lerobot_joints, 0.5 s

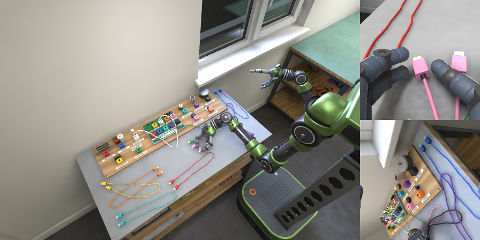R joints -7 -3 136 40 -49 143, 562 -70 1025, 69 37 -62, -44 -46 -77, 126, tips 0 -75 145, 12 74 146, -12 74 146. L joints 4 3 98 -57 -76 165, 457 451 822, -39 82 -42, 92 32 -24, 24, tips 0 21 145, 12 -20 146, -12 -20 146. Torso joints 537. Base. Camera -53 923 1995, 51 -33 -79, -56 -83 -2
{"right_j1.pos": -6.7, "right_j2.pos": -2.5, "right_j3.pos": 135.6, "right_j4.pos": 40.0, "right_j5.pos": -49.3, "right_j6.pos": 143.0, "right_grip.pos": 100, "right_thumb_x.pos": 0.0, "right_thumb_y.pos": -75.3, "right_thumb_z.pos": 145.3, "right_index_x.pos": 11.5, "right_index_y.pos": 73.8, "right_index_z.pos": 146.4, "right_middle_x.pos": -11.5, "right_middle_y.pos": 74.1, "right_middle_z.pos": 146.4, "left_j1.pos": 3.5, "left_j2.pos": 2.9, "left_j3.pos": 97.9, "left_j4.pos": -56.8, "left_j5.pos": -75.9, "left_j6.pos": 165.0, "left_grip.pos": 19, "left_thumb_x.pos": 0.0, "left_thumb_y.pos": 21.0, "left_thumb_z.pos": 145.1, "left_index_x.pos": 11.5, "left_index_y.pos": -20.3, "left_index_z.pos": 146.4, "left_middle_x.pos": -11.5, "left_middle_y.pos": -19.7, "left_middle_z.pos": 146.3, "t1.pos": 537.0, "forward.pos": 0.0, "left.pos": 0.0, "turn_left.pos": 0.0}

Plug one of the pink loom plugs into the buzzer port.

{"right_j1.pos": -6.7, "right_j2.pos": -2.5, "right_j3.pos": 135.6, "right_j4.pos": 39.9, "right_j5.pos": -49.3, "right_j6.pos": 143.0, "right_grip.pos": 100, "right_thumb_x.pos": 0.0, "right_thumb_y.pos": -75.1, "right_thumb_z.pos": 145.1, "right_index_x.pos": 11.5, "right_index_y.pos": 73.8, "right_index_z.pos": 146.5, "right_middle_x.pos": -11.5, "right_middle_y.pos": 73.6, "right_middle_z.pos": 146.6, "left_j1.pos": 3.8, "left_j2.pos": 3.5, "left_j3.pos": 96.8, "left_j4.pos": -56.7, "left_j5.pos": -76.2, "left_j6.pos": 166.0, "left_grip.pos": 19, "left_thumb_x.pos": 0.0, "left_thumb_y.pos": 21.3, "left_thumb_z.pos": 145.1, "left_index_x.pos": 11.5, "left_index_y.pos": -20.8, "left_index_z.pos": 146.8, "left_middle_x.pos": -11.5, "left_middle_y.pos": -19.3, "left_middle_z.pos": 146.6, "t1.pos": 537.0, "forward.pos": 0.0, "left.pos": 0.2, "turn_left.pos": 0.0}
